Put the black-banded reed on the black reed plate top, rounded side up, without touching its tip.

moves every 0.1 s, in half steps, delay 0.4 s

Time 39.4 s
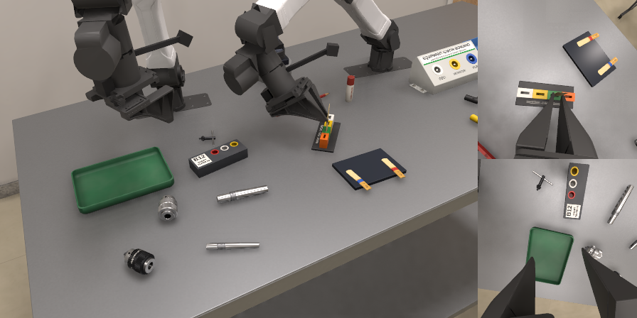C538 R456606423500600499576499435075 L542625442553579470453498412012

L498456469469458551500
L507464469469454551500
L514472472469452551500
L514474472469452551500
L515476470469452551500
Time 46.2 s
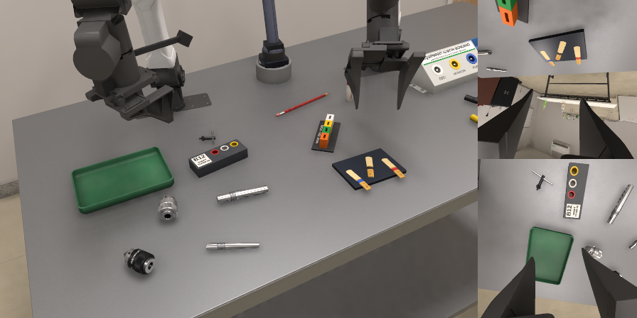C538 R456606423500600499576499435075 L564611425493569428599493484075

hold
hold
hold
hold
hold
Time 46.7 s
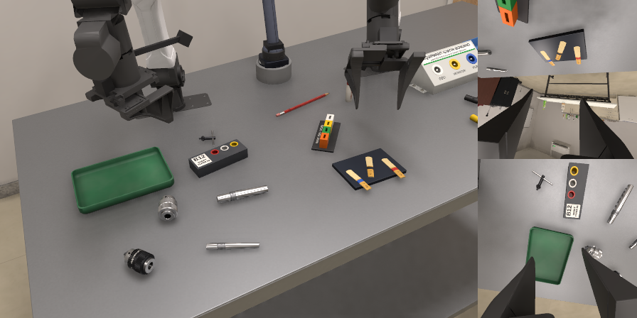C538 R456606423500600499576499435075 L564611425493569428599493484075

hold
hold
hold
hold
hold
hold
hold
hold
hold
hold
hold
hold
hold
hold
hold
hold
hold
hold
hold
hold
hold
hold
hold
hold
hold
hold
hold
hold
hold
hold
hold
hold
hold
hold
hold
hold
hold
hold
hold
hold
hold
hold
hold
R503502495
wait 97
done
